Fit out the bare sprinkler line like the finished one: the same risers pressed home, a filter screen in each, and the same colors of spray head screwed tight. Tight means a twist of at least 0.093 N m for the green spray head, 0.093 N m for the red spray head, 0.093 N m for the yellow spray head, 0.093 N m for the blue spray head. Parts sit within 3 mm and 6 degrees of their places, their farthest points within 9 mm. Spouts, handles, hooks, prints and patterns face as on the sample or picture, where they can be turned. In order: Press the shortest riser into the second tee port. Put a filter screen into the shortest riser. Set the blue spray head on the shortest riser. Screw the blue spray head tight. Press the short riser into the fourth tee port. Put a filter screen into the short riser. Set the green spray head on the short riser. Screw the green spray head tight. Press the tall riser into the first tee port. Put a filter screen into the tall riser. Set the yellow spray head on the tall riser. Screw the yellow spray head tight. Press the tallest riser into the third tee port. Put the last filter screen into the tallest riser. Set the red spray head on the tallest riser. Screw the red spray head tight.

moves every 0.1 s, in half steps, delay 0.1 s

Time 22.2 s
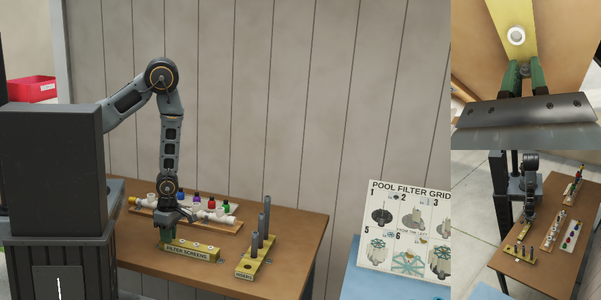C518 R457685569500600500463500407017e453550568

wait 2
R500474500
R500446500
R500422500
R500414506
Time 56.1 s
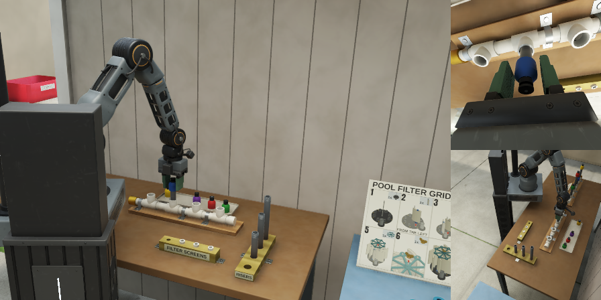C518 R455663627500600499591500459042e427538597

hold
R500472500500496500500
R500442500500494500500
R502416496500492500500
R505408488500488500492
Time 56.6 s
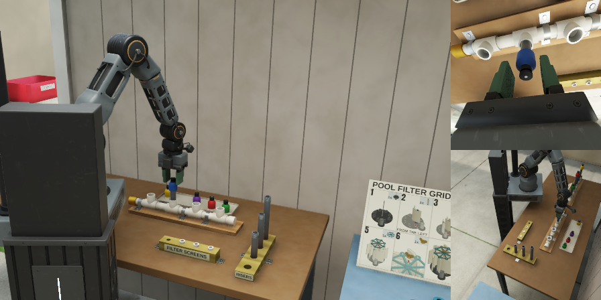C518 R455655627500600499592500462042e423535594

R521416466500484500500
R537436439500482500500
R553462418500478500500
R560482409498476500500
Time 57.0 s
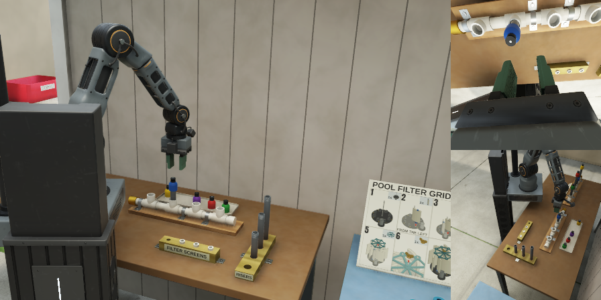C518 R460639618500600500596500473034e416527582

R560492403498476500500
R562494403498476500500
R566496403498476500500
R572500406498474500500
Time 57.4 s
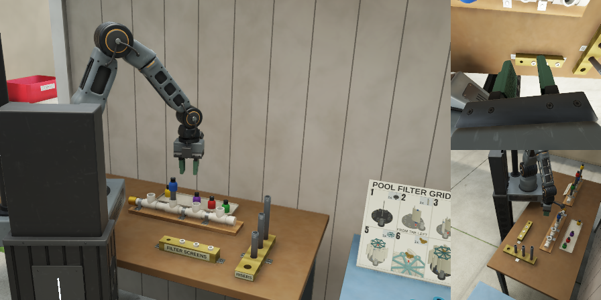C518 R473636598500600500600500490034e418526574

R576504410498474500500
R580508412498476500500
R583512417498476498500
R587516421500474498500
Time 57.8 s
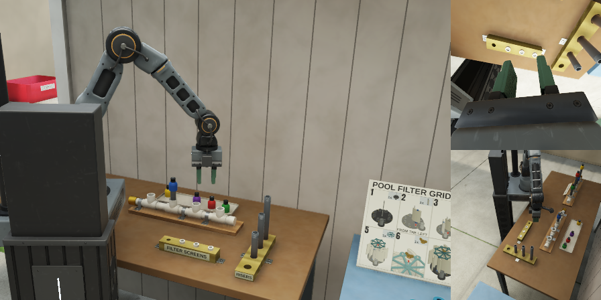C518 R489637579500600499600501508034e426529569

R589520425500474500500
R590524427498476500500
R594526430498476498500
R594528432498476498500
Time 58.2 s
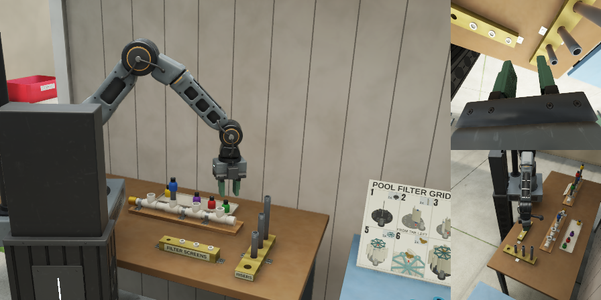C518 R507641563500600500597500526034e439536563

R586538437500476500500
R573550448500480500500
R549562464498488498500
R528568480
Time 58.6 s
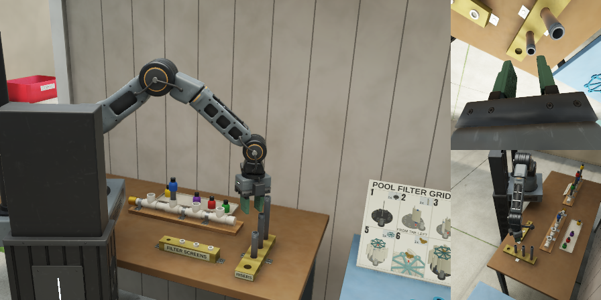C518 R524649551500600500591500541034e453549557

R513558491
R504540496500500500500
R502520500
hold
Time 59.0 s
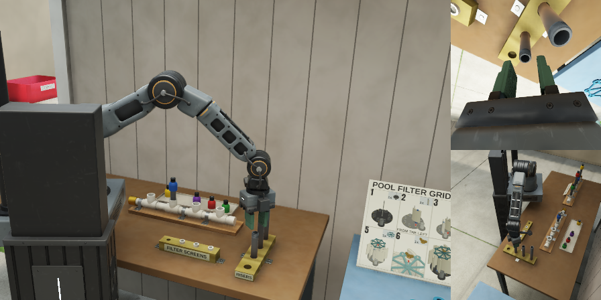C518 R526659549500600499591500541034e459557556

hold
hold
R498516498
R498532496
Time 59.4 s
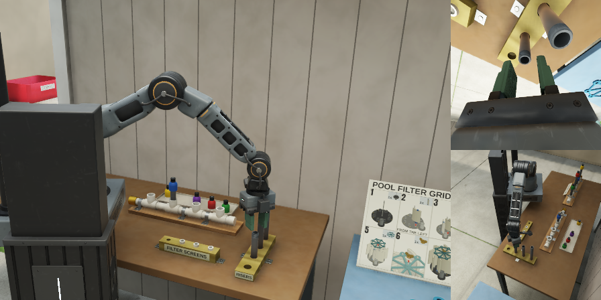C518 R526660550500600499591500541034e459558556

R498540496
R498538498
R498534500
R500526500
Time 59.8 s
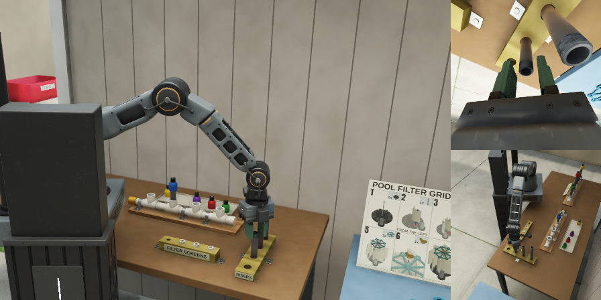C518 R526668549500600499591500541034e461562555

R502514500
hold
hold
R498500502502500500466
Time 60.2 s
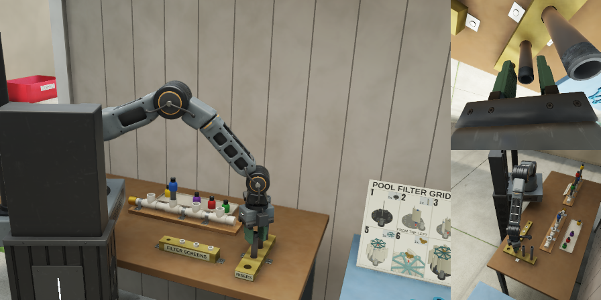C518 R526671549500600499591500541034e463564555

hold
R500500500500500500500
hold
hold
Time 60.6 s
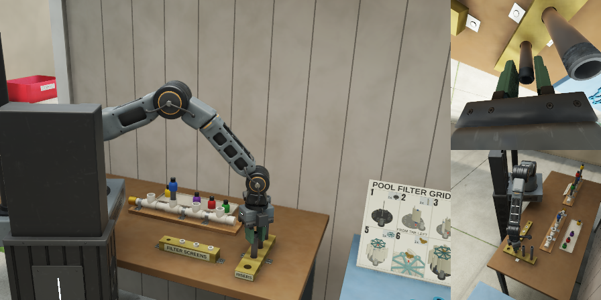C518 R526671549500600500591500541022e462564555

hold
hold
hold
R500472500
R500444500
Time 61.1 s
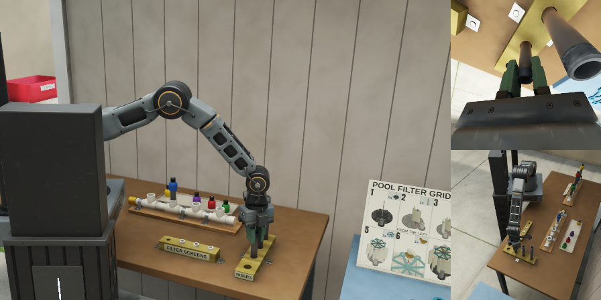C518 R526671549500600500591500541020e462564555

R500418502
R495410508500498500500
R488412527500490500500
R478424550500480500500
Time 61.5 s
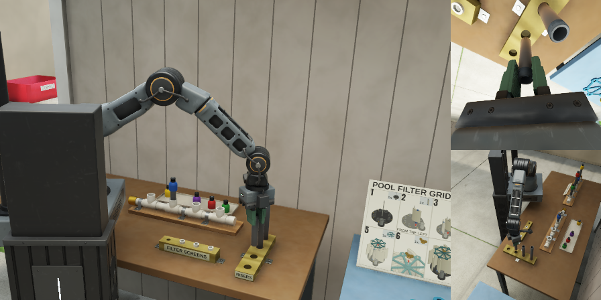C518 R525653550501600500590499543020e457555556

R468444570500472502500
R463460583500466502500
R460472589500462502500
R460476591500460500500
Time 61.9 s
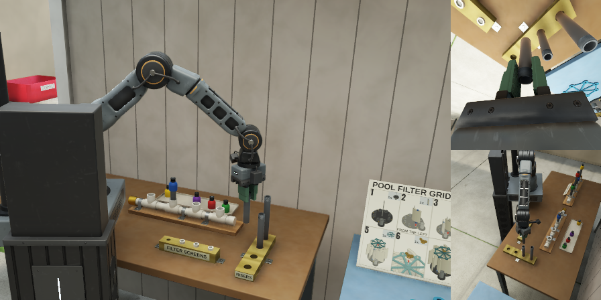C518 R519642565500600499579500561020e449545562

R460482591502462500500
R458488591502462500500
R458496591500462500500
R458504593500462500500
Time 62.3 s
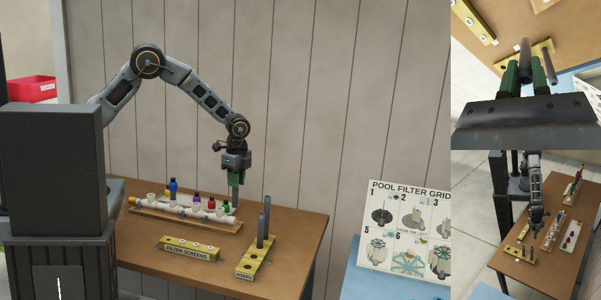C518 R510639585501600500559500581020e443539570

R460510591500462502500
R463512587500464502500
R468522574502470500500
R475532554502478500500
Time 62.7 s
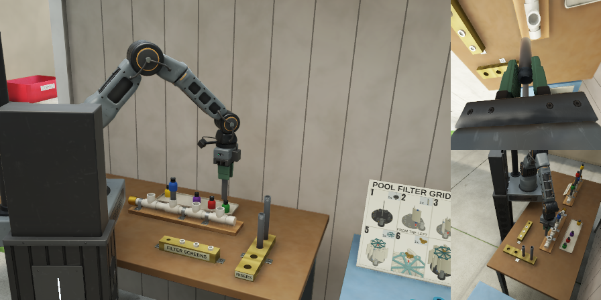C518 R502641603500600499535501594020e439538579

R486536529
R495530512
R498516502500500500500
hold
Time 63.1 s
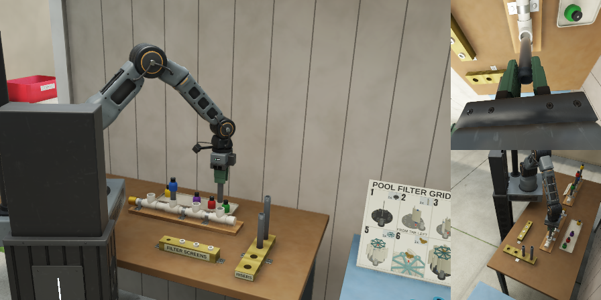C518 R499648609500600500529500596020e441541583

R500500500
hold
R500502500
R500514498
R500530498
R502536498
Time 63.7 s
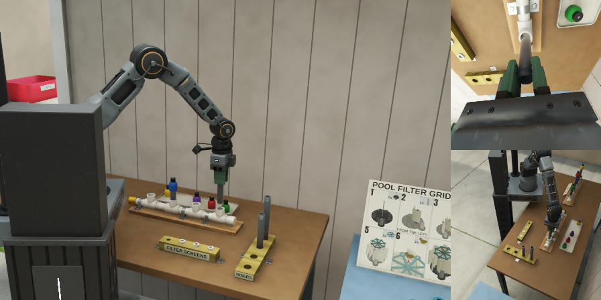C518 R499649609500600500529500596020e441542583

R500532500
R500526500
R500526500
R500522500
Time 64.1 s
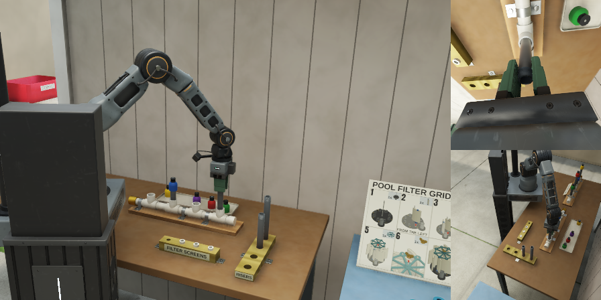C518 R499656609500600500529500596020e445545585

R500518500
R500514500
R500520500
R500526500
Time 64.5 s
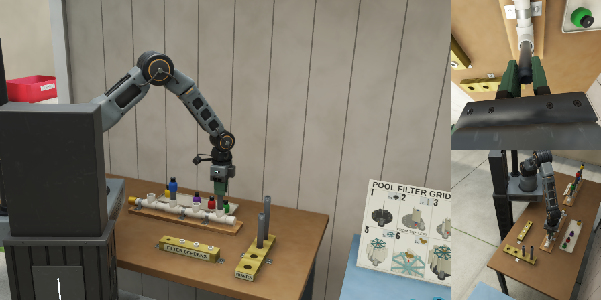C518 R499659609500600500529500596020e446547585

R498532500
hold
hold
hold
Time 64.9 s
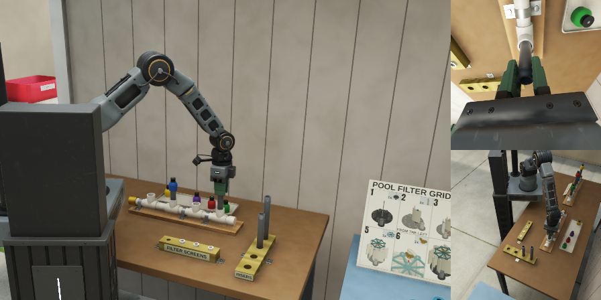C518 R499659609501600500529500596020e446547586

R498514500
R498502500500500502510
R498500500
hold
hold
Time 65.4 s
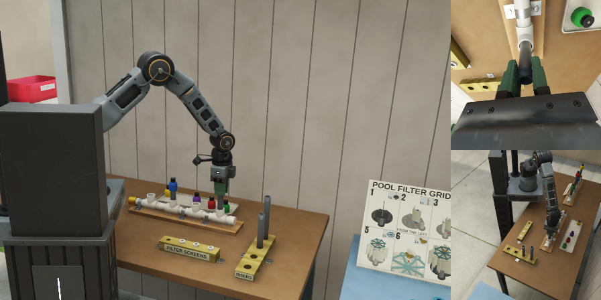C518 R499659609500600500529500596020e446547585

hold
hold
hold
hold
R500474500500496500500
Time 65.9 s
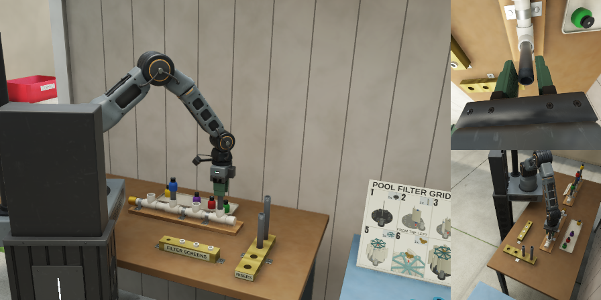C518 R499659609500600500529500596030e446547585

R500448500500494500500
R497426494500492498500
R491424483500488500500
R482456454500480500500
